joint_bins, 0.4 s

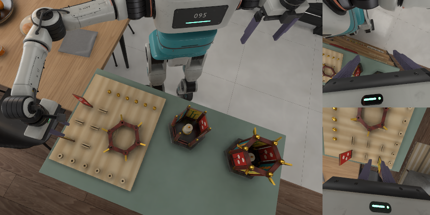R joints 115 72 -114 65 -82 93 -74, 453 -586 1014, 0 1 -100, 91 -41 0, 35. L joints 125 61 -73 129 136 -112 81, 241 236 1183, 0 0 -100, 0 100 0, 128. Torso joints 390. Base. Camera 674 -260 1772, -32 10 -94, 16 99 5

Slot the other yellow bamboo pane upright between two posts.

112 120 129 88 134 119 114 69 128 128 128 128 128 128 128 255 128 128 128 128
